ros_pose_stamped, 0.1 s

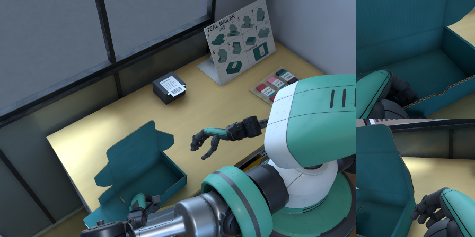R 355 80 155, -15 70 -70, 98 22 0, 38, tips 15 21 124, 21 73 125, 4 75 125, -13 74 122, -28 76 109. L 305 299 34, -5 -56 -83, -99 -6 10, 11, tips 16 -34 124, 19 -61 125, 4 -59 125, -12 -59 121, -27 -62 108. Base. Camera -189 484 1205, 54 -31 -78, -50 -86 0
right_pose: {position: {x: 0.3546, y: 0.0796, z: 0.1554}, orientation: {x: -0.577, y: -0.719, z: -0.243, w: 0.301}}
right_gripper: {position: 0.0375}
right_thumb: {thumb_x: 0.0152, thumb_y: 0.0212, thumb_z: 0.1244}
right_index: {index_x: 0.0208, index_y: 0.0726, index_z: 0.1253}
right_middle: {middle_x: 0.0039, middle_y: 0.0748, middle_z: 0.1252}
right_ring: {ring_x: -0.0127, ring_y: 0.0742, ring_z: 0.1220}
right_little: {little_x: -0.0276, little_y: 0.0761, little_z: 0.1089}
left_pose: {position: {x: 0.3050, y: 0.2993, z: 0.0341}, orientation: {x: 0.707, y: -0.643, z: 0.180, w: 0.233}}
left_gripper: {position: 0.0110}
left_thumb: {thumb_x: 0.0159, thumb_y: -0.0341, thumb_z: 0.1237}
left_index: {index_x: 0.0190, index_y: -0.0607, index_z: 0.1249}
left_middle: {middle_x: 0.0038, middle_y: -0.0593, middle_z: 0.1250}
left_ring: {ring_x: -0.0123, ring_y: -0.0589, ring_z: 0.1209}
left_little: {little_x: -0.0268, little_y: -0.0617, little_z: 0.1085}
base: {forward: 0.0000, left: 0.0000, turn_left: 0.000}

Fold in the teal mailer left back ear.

right_pose: {position: {x: 0.3483, y: 0.0927, z: 0.1490}, orientation: {x: -0.584, y: -0.722, z: -0.236, w: 0.288}}
right_gripper: {position: 0.0260}
right_thumb: {thumb_x: 0.0157, thumb_y: 0.0270, thumb_z: 0.1235}
right_index: {index_x: 0.0209, index_y: 0.0686, index_z: 0.1248}
right_middle: {middle_x: 0.0039, middle_y: 0.0713, middle_z: 0.1247}
right_ring: {ring_x: -0.0127, ring_y: 0.0713, ring_z: 0.1220}
right_little: {little_x: -0.0276, little_y: 0.0732, little_z: 0.1089}
left_pose: {position: {x: 0.3057, y: 0.3112, z: 0.0519}, orientation: {x: 0.706, y: -0.645, z: 0.184, w: 0.228}}
left_gripper: {position: 0.0194}
left_thumb: {thumb_x: 0.0150, thumb_y: -0.0280, thumb_z: 0.1242}
left_index: {index_x: 0.0204, index_y: -0.0658, index_z: 0.1254}
left_middle: {middle_x: 0.0038, middle_y: -0.0657, middle_z: 0.1252}
left_ring: {ring_x: -0.0124, ring_y: -0.0663, ring_z: 0.1214}
left_little: {little_x: -0.0279, little_y: -0.0682, little_z: 0.1090}
base: {forward: 0.0001, left: 0.0000, turn_left: 0.000}
